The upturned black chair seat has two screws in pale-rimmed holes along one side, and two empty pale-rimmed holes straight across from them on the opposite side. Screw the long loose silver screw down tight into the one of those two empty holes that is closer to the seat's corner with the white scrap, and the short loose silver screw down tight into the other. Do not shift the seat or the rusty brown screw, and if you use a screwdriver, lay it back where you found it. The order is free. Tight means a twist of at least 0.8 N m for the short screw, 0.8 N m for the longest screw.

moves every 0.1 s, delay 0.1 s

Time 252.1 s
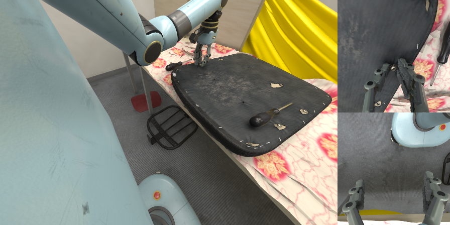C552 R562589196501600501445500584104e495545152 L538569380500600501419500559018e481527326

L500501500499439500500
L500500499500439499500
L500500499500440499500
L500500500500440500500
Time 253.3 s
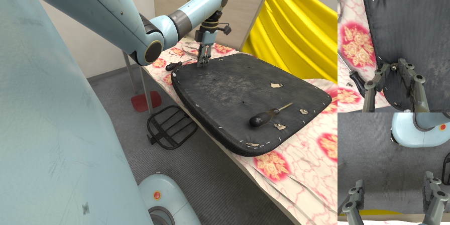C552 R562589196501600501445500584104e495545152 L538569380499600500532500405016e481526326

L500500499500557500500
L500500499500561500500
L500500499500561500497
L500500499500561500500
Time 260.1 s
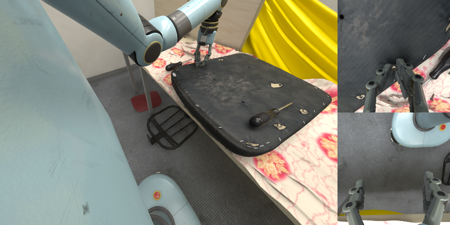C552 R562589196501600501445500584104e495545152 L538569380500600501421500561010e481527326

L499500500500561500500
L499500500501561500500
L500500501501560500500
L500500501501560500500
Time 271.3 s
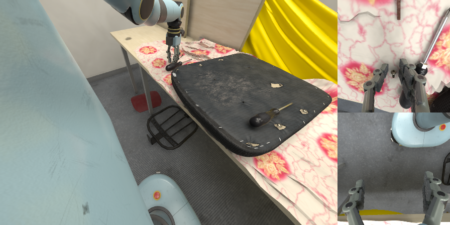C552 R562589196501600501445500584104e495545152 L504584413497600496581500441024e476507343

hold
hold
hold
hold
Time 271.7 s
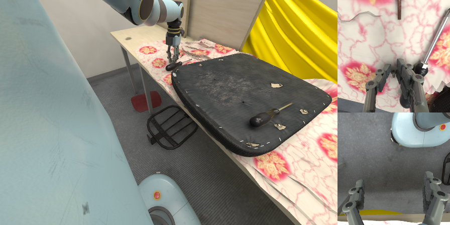C552 R562589196501600501445500584104e495545152 L504584413497600496581500441012e476507343

L500500500500500500497
L500500499500500500497
L500499499500500500497
L500499500500500500497
L500500500500500500497
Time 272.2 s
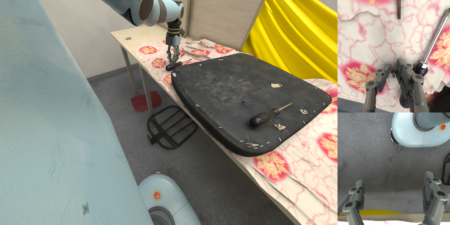C552 R562589196501600501445500584104e495545152 L504584413497600496581500441012e476508343

L500500500500500500497
L500500500500500500497
L500500500500500500497
L500499500500500500497
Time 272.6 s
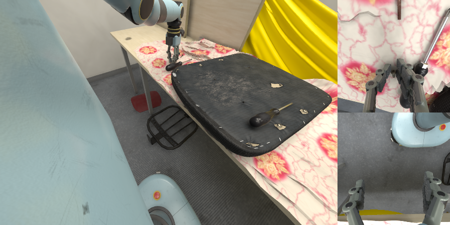C552 R562589196501600501445500584104e495545152 L504584413497600496581500441012e476507344

L499497500500500500497
L499487500499503501497
L499476499499506501497
L501468500500509498497
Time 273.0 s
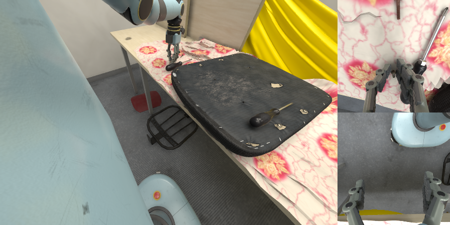C552 R562589196501600501445500584104e495545152 L504578413496600496578500438012e474508344

L502466499502512495497
L508463498503517490497
L517461494504521485497
L526460492504523481497
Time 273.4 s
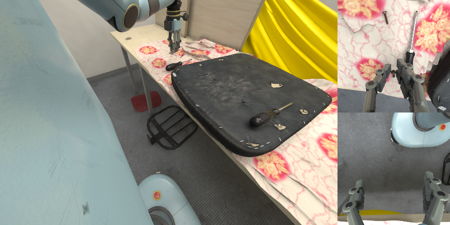C552 R562589196501600501445500584104e495545152 L508563412509600500562495421012e462512343

L533462489503524479500
L539465488503524477500
L542467487504522475500
L543468486505520473500
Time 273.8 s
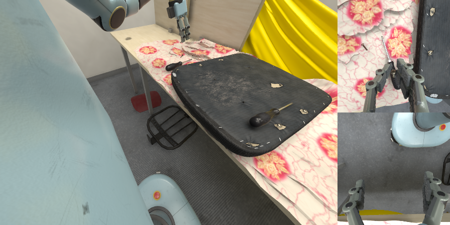C552 R562589196501600501445500584104e495545152 L523548407539592497528485405012e456511344

L544470485505519473500
L545472486506517473500
L546473486506514472500
L546473485506510471497
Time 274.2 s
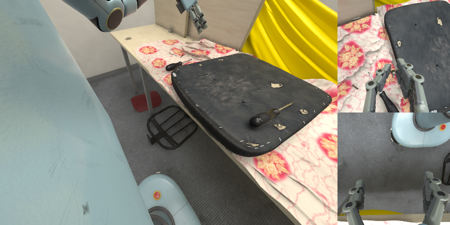C552 R562589196501600501445500584104e495545152 L539538401566574491501487401012e455511344

L546474485507507471497
L546475485507504471497
L544476486506501472497
L535481489504498477497
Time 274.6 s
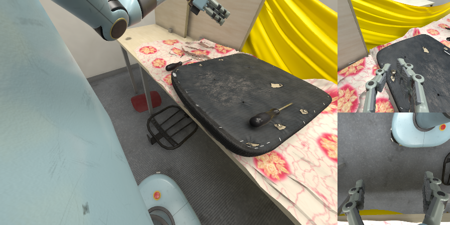C552 R562589196501600501445500584104e495545152 L561526394592539490489500401012e459517339

L524487492502497484497
L513493496501498492497
L504497499501499497497
hold
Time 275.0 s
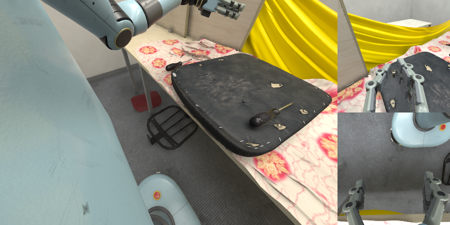C552 R562589196501600501445500584104e495545152 L568523392596525493492504400012e461520337

hold
hold
R500503500e500503500 L501503500e501503500
R500509500e500509500 L501510500e501509501
R500516500e500516500 L500517500e500517501
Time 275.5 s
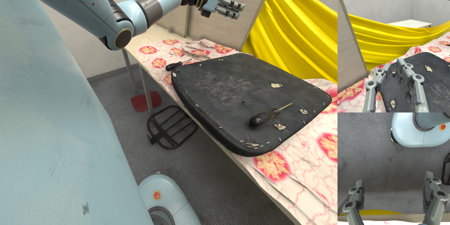C552 R562589196501600501445500584104e495545152 L568523392597525493492504400012e461521337

R500521500e500520500 L500522500e499521501
R499526499e499520499 L500526500e500523500
R499526499e499520499 L500525500e500523500
R500524500e500520500 L500524500e499523501
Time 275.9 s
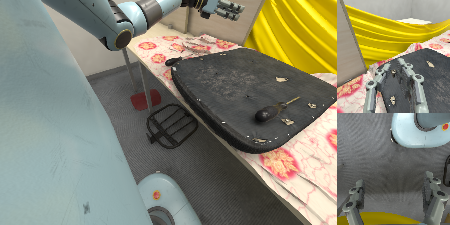C552 R561590196501600501445500584104e495545152 L568524392597525493492504400012e460521337

R500521500500500500500e500520500 L500522500e499522501
R500519500e500520500 L500520499e499521502
R500519500e500520500 L499519499e498521502
R500520500e500520500 L499520500e499521502
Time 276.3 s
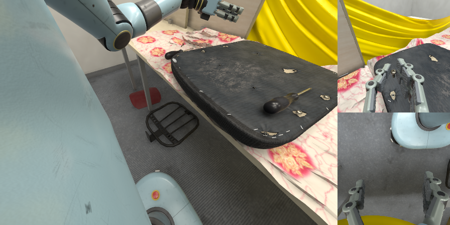C552 R561590196501600501446500584104e494545152 L567525392597525493492504400012e459522337

R500520500e500520500 L500520500e499521502
R500521500e500520500 L500520500e499521502
R500521500e500520500 L500520500e499521502
R500520500e500519500 L500520500e498521502
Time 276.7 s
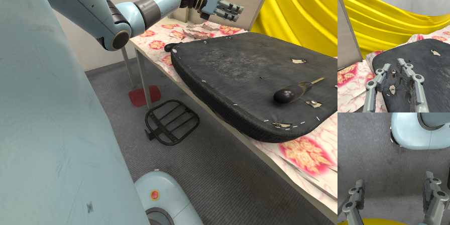C552 R560590195500600501446500584104e494543151 L567524392597525493492504400012e458521337

R500519500e500519500 L500519500e498521502
R500518500e500519500 L500517500e498520503
R500514500e501519500 L500513500e497519504
R501508500e501514500 L499506500e497512504
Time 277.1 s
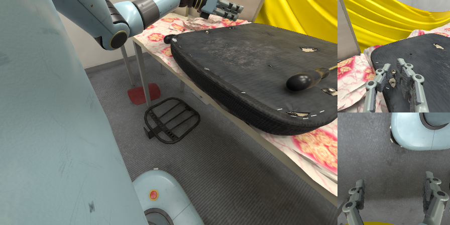C552 R560589195501600501446500584104e493543151 L566523391597525493492504400012e457522339

L499500499
L500498499
hold
hold
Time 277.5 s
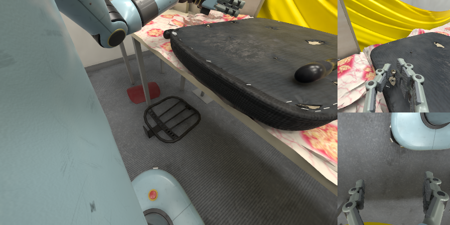C552 R560587195501600501446500584104e494542151 L566521391597525493492504400012e456520339

R499500500
L499502500500500500497
L499504500500500500497
L499506501500500500497
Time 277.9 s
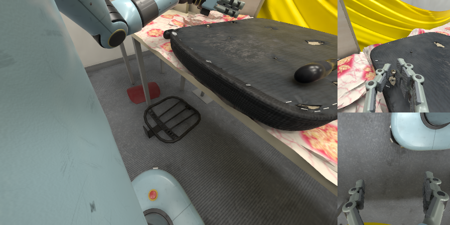C552 R560587195501600501445500584104e493541151 L566522391597525493492504400012e456520339

L499506501500499500497
L499505501500499500497
L500503500500500500497
L500501500500500500497
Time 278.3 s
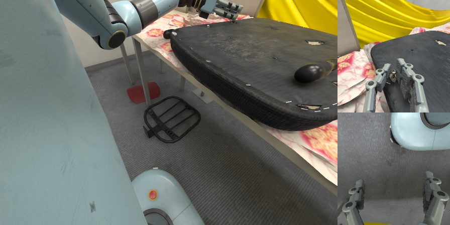C552 R560587195501600501445500584104e493541151 L566524392597525494493504400012e456521338

L500500500500500500497
L499500500500500500497
L500500500500500500497
L500500500500500500497
L500500500500500500497
L500500500500500500497
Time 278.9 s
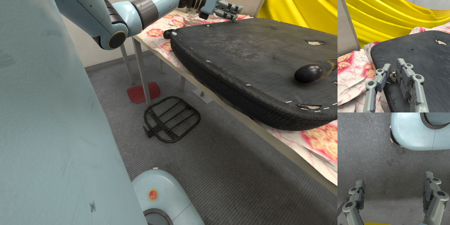C552 R560587195501600501446500584104e493541151 L566524392597525494492504400012e456521338

L501500499500500500497
L501500499500500500497
L501500500500500500497
L500501500500500500497
L500501500500500500497
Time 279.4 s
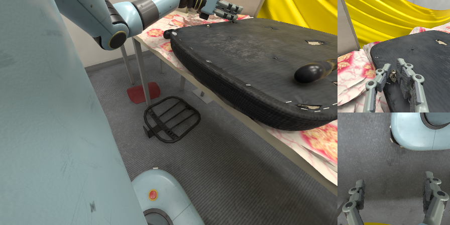C552 R560587195501600501446500584104e493541151 L566525392597525494492504400012e457521338

L500500500500500500497
L501500500500500500497
L501501500500500500497
L500500500500500500497
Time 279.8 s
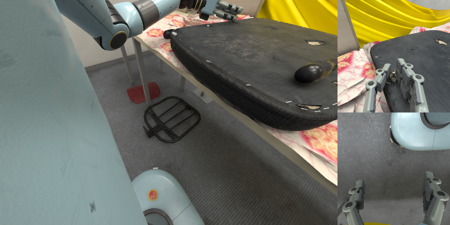C552 R560587195501600501446500584104e493541151 L567525392597525494492504400012e457521338

L500500499500500500497
L500500499500500500497
hold
L500500500
L501501500
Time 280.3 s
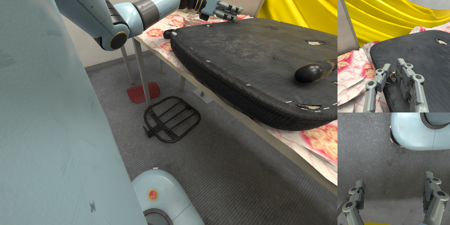C552 R560587195501600501446500584104e493541151 L567525392597525494492504400012e457521338

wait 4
L501501500
hold
L501500500
hold
hold
hold
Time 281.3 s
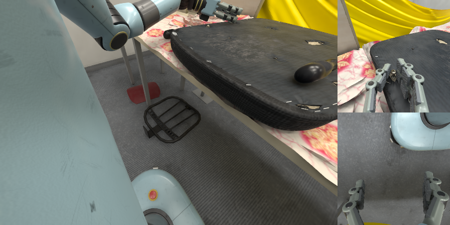C552 R560587195501600501446500584104e493541151 L567525392597525493492504400012e457521338

hold
L500501500
hold
L501501500500501500500
L501501500500505500500
L501501500500508500500
L501501500500508500500
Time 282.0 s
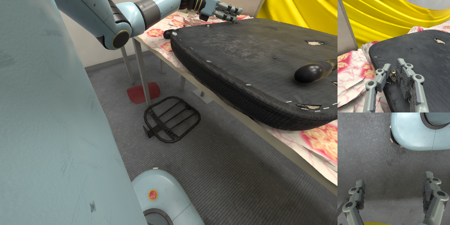C552 R560587195501600501445500584104e493541151 L567525392596524487486504401012e460520339

L501500500501508500500
L501501500501509500500
L501501500500509501500
L501501500500508501500
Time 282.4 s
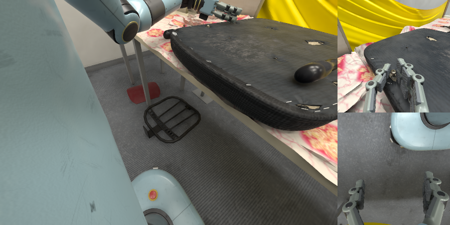C552 R560587195501600501446500584104e493541151 L567525392594524477475504403012e465518341

L501501500500508500500
L501501500500509500500
L501501500500509500500
L502501500501508501500
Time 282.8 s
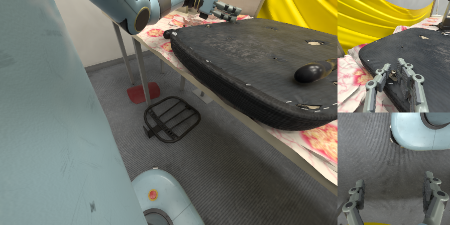C552 R560587195501600501445500584104e493541151 L566525392590524463461504408012e475511344

L502501499501507501500
hold
hold
L501501499
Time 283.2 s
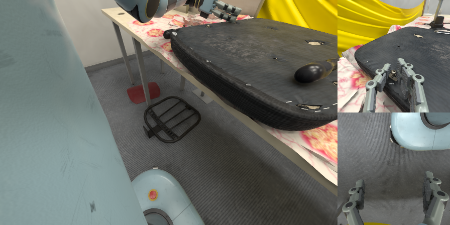C552 R560587195501600501446500584104e493541151 L567525392587524458456504410012e480507346

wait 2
L501499500
hold
L501499499
hold
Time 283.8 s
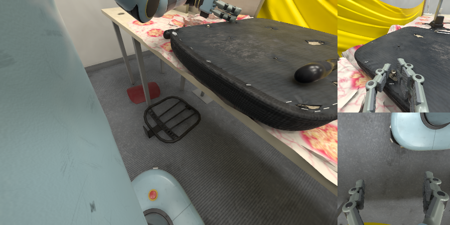C552 R560587195501600501446500584104e493541151 L566525392587525458456504410012e480507346

hold
hold
hold
L501498499
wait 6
L501498500500500499510
hold
hold
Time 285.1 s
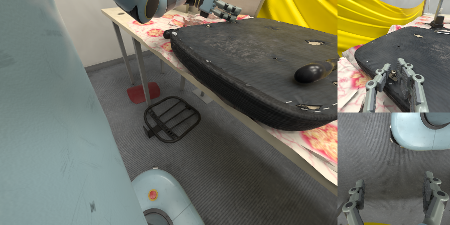C552 R560587195501600501446500584104e493541151 L567525392587524458456504410018e480507346

hold
L500499500
hold
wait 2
L499492500503500506500
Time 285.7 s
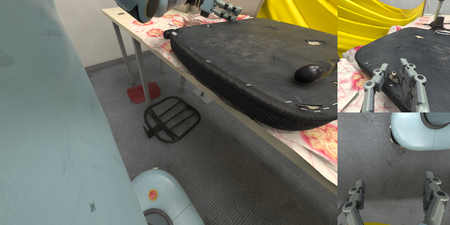C552 R560587195501600501445500584104e493541151 L567525392588524458456504410023e480507346

L499485500505498512500
L499487501503493519500
L500497501500487524500
L500501502499482526500
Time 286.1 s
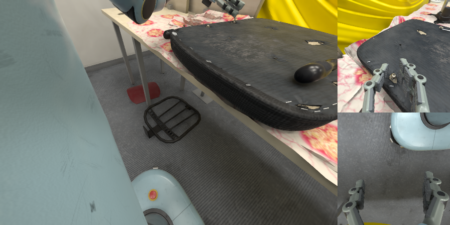C552 R560587195501600501446500584104e493541151 L567521392581548468465497407023e477508346

L500502501498480527500
L500502501497480527500
L501502501497480527500
L500502500498479528500
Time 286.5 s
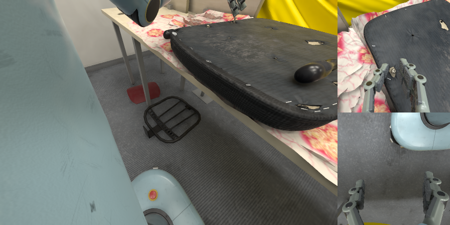C552 R560587195501600501445500584104e493541151 L567522393566574486492487401023e480509345

L500502499498479528500
L501502499497479528500
L501503499497480528500
L501502497498481527500
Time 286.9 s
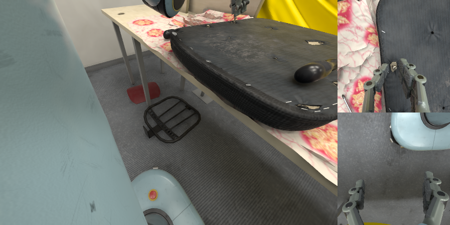C552 R560587195501600501445500584104e493541151 L567523393534594498528488405023e496503341

L500501496498482525500
L500500496499487519500
L500500497499493512500
L500501499499497506500
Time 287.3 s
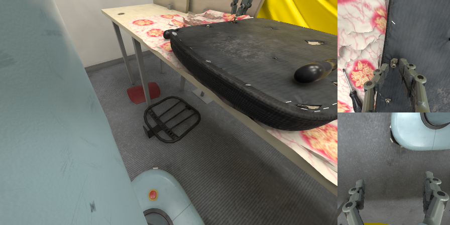C552 R560588195501600501446500584104e493541151 L567524392501600500552499414023e513488336

hold
hold
L500499499
hold
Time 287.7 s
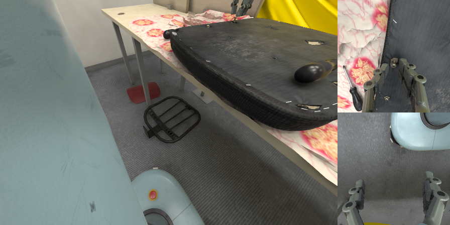C552 R560587195501600501446500584104e493541151 L567524392500600499553500415023e514486336

hold
L500503501501500500497
L500507501
L501508501500500499500
